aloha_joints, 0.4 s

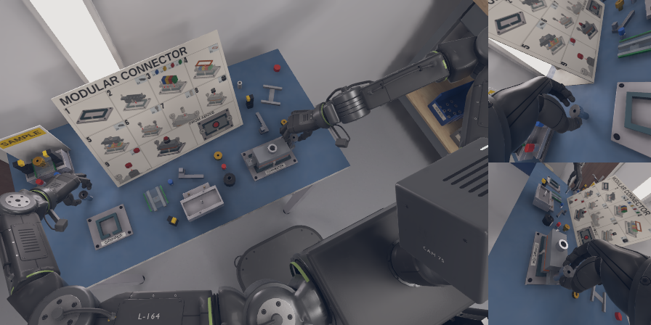R joints 109 47 -125 131 61 -33 39, 401 -71 943, 1 -1 -100, 51 86 0, 17, tips 12 25 104, 20 54 105, 5 56 105, -9 36 47, -18 35 43. L joints 93 72 -117 60 142 -55 -77, 514 517 904, 0 0 -100, -73 69 0, 30, tips 13 -18 104, 20 -61 105, 5 -61 105, -8 -34 56, -18 -33 50. Torso joints 724. Base. Camera 151 245 1711, 30 -19 -94, -44 -90 4
[1.624, 1.253, -2.049, 1.044, 2.486, -0.953, -1.344, 0.37, 0.013, -0.018, 0.104, 0.020, -0.061, 0.105, 0.005, -0.061, 0.105, -0.008, -0.034, 0.056, -0.018, -0.033, 0.050, 1.904, 0.817, -2.190, 2.291, 1.060, -0.581, 0.680, 0.22, 0.012, 0.025, 0.104, 0.020, 0.054, 0.105, 0.005, 0.056, 0.105, -0.009, 0.036, 0.047, -0.018, 0.035, 0.043, 0.724, 0.000, 0.000, 0.000]

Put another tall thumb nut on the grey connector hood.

[1.589, 1.243, -2.040, 1.030, 2.506, -0.938, -1.368, 0.23, 0.013, -0.024, 0.104, 0.020, -0.053, 0.105, 0.005, -0.053, 0.105, -0.008, -0.034, 0.055, -0.018, -0.033, 0.050, 1.904, 0.817, -2.190, 2.290, 1.061, -0.581, 0.680, 0.03, 0.012, 0.038, 0.100, 0.019, 0.049, 0.103, 0.005, 0.048, 0.102, -0.009, 0.036, 0.047, -0.018, 0.034, 0.043, 0.724, 0.000, 0.000, 0.000]
